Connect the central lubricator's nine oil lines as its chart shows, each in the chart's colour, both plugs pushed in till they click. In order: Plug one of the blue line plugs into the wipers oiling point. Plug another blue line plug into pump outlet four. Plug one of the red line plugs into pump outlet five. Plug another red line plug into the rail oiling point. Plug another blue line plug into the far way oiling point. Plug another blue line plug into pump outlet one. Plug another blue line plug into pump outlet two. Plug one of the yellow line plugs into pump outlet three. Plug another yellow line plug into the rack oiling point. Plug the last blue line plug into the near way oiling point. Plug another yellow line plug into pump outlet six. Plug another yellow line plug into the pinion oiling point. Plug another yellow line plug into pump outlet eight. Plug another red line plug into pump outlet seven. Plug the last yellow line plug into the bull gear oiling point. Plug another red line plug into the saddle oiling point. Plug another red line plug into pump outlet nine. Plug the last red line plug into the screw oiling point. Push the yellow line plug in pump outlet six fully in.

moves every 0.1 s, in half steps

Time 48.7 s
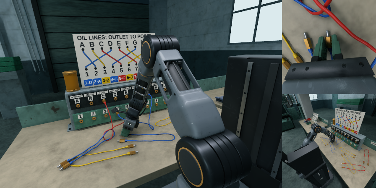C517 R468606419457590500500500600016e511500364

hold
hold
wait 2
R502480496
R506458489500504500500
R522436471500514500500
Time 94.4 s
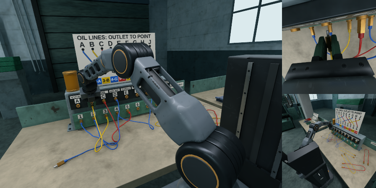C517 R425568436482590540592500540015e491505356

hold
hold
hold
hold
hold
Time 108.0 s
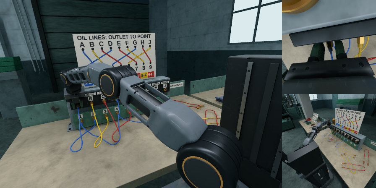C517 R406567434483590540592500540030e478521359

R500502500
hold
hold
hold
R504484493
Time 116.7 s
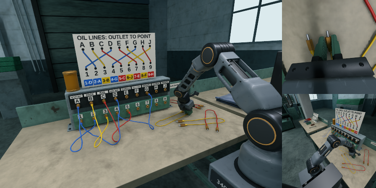C517 R574606474537590525556500417015e573507399

hold
hold
R499478499
R497452497500496500500
R489424491500488500500
R481402488500480500500
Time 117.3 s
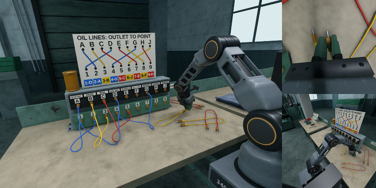C517 R572593473535590527561500421015e574502394

R471390484500472500500
R464390479500468500500
R454396475499464501500
R440402468497460500500
R425416464499458499500
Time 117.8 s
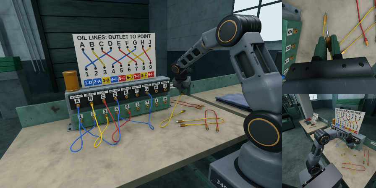C517 R561567467525590536582500443015e576488376

R412432459500458500500
R402452457499458501500
R392470459499456501500
R385492463500454500500
R384512467500454500500
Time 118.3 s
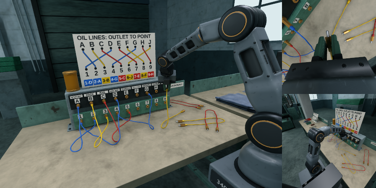C517 R529555455507590544599499486015e573484367

R385534480499456501500
R390552491499458501500
R399568504499460501500
R409580517500462503500
R423588529500466503500
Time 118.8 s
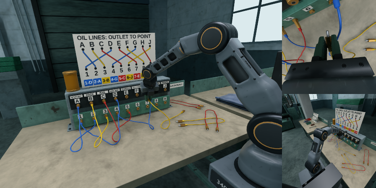C517 R502572456490590542597500524015e560493375

R435590533501470501500
R449582534501476501500
R465570530500482500500
R479552525
R490536518500498503500
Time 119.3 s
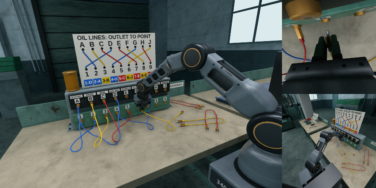C517 R491590464483590540592500540015e550507386

R495520510
R500508503500500500500
hold
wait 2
R498500504501500501500
R497500506
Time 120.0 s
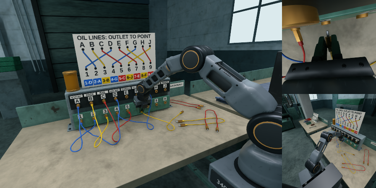C517 R491592465482590540592500540015e549509387

R497500508
R495498510
R495500510
R495500510
R495500510
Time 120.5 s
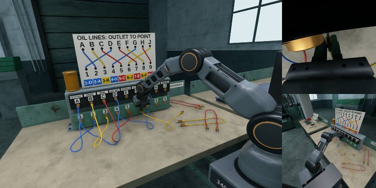C517 R489592467482590540592500540015e548511389

R495500510
R494500511503500500500
R494498511
R494498514
R494498514
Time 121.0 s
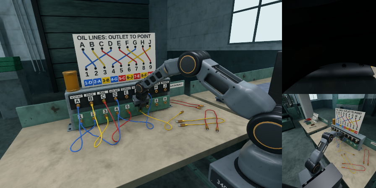C517 R489592469483590540592500540015e547514390

R494498517
R491498520
hold
R500500500499500499500
hold
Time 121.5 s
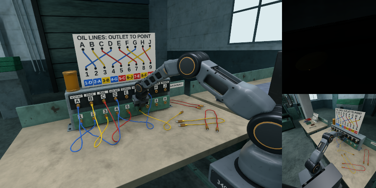C517 R488592470483590540592500540015e547515391

hold
hold
hold
hold
R503500497
R504500493
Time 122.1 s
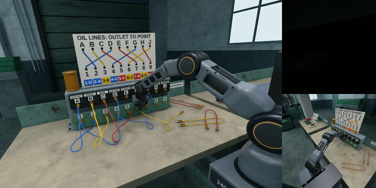C517 R488592470483590540592499540015e547514391

R506500489
R506500486
hold
R505500490
hold
hold
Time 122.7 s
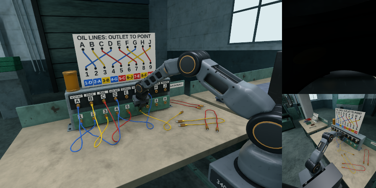C517 R488592470483590541592500540015e548513390

R500500497497500500516
R499500501
hold
R499502501
R501502501
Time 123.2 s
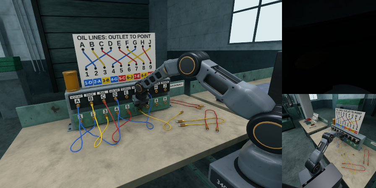C517 R488592470483590540592500540031e547514391

R501500501
hold
hold
R507480490
R515458478500502500500
R529432464500512500500
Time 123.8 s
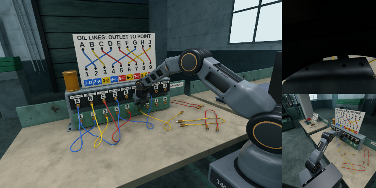C517 R490588468483590540592500540031e549510388

R544418453500522500500
R560412449500530500500
R569412451499534499500
R582418459500538497500
R591426469500540497500
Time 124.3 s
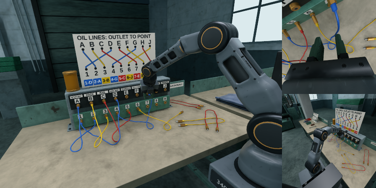C517 R507565455494590543599500513031e562491373

R605440486499544499500
R613458503500546500500
R615484523500546500500
R615508537499544499500
R605536550499544499500
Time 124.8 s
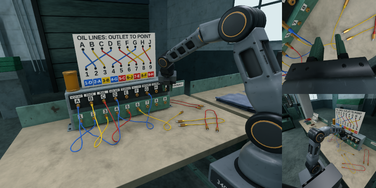C517 R537556457512590542596500472031e573485368

R590562552500544497500
R569584550500542497500
R554600548500540500500
R540604545501538499500
R531606539501534499500
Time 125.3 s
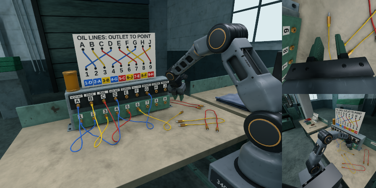C517 R555579470528590534578499437031e571494385

R522594532500526500500
R518578525500518500500
R512558519501510499500
R508540512
R505520506
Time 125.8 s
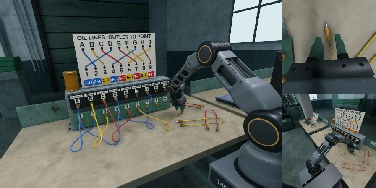C517 R560599476533590529567499426031e568506396

hold
hold
hold
R504510507500500503500
R508522512
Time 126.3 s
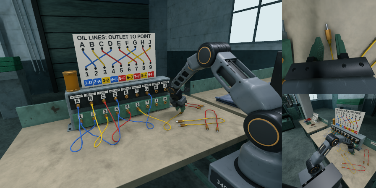C517 R561601478532590529567500426031e569507397

R511528514
R508526512
R507518507500498500500
R504510504
hold
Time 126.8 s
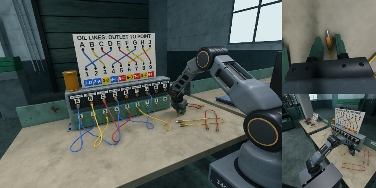C517 R563606480532590529568500427031e569511401

hold
R500498500501500501469
R500500500
hold
hold
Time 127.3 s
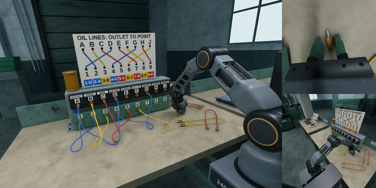C517 R563606480531590530568501427025e569511401

hold
hold
hold
hold
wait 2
R505480490
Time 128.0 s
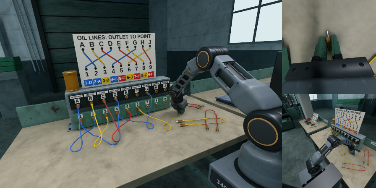C517 R563606480531590530568501427015e569511401

R509458475500496500500
R520444445500486500500
R529440417499474499500
R533442401499464499500
R531446393497458500500
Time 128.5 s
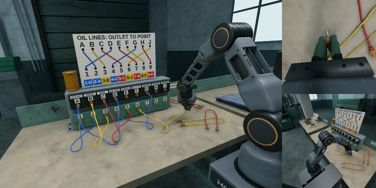C517 R569591460524590537583501444015e576492384

R524446395499454501500
R513442403500452500500
R492438433499456499500
R471438472497462500500
R450446523497460500500
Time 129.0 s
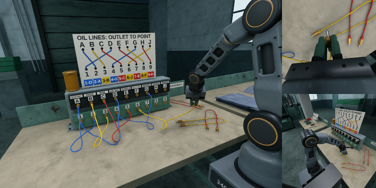C517 R567574443508590542598500482015e585480357

R434452565499454499500
R429464591500452500500
R430474604501452501500
R435482608501454501500
R439490607500458500500
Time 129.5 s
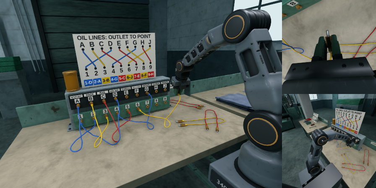C517 R549566469489591541597500526015e580485373

R448498596500468500500
R458504581501478501500
R471508557501488501500
R482510536
R491506520
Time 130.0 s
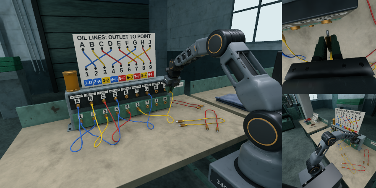C517 R540568486483591539592500540015e574497389

hold
hold
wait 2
R500500500500498500500
R500500503503498500500
R498500507503498500500
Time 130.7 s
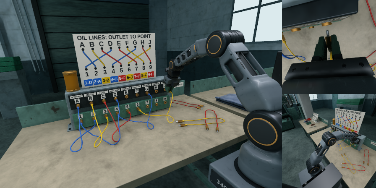C517 R540568486483590539592500540015e574497390

R497500506
R497500506500498500500
R497498508
R495498510
R495500510
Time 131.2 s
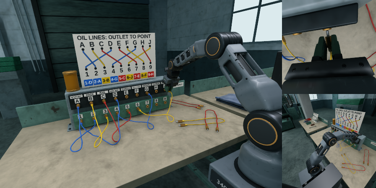C517 R539568489482590540591499542015e573499391

R495500510
R494498511
R494498511
R493498513
R494498514
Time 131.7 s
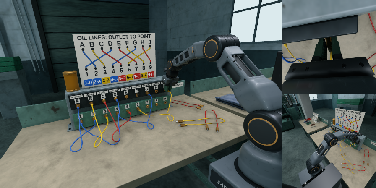C517 R538568491483591539591499541015e573501393

R491500517
R491500517
hold
hold
R497498506
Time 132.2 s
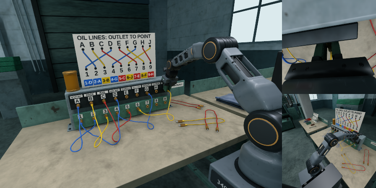C517 R538568492483591538591499541015e572503395

R499498501
R500498500
R502498496
hold
hold
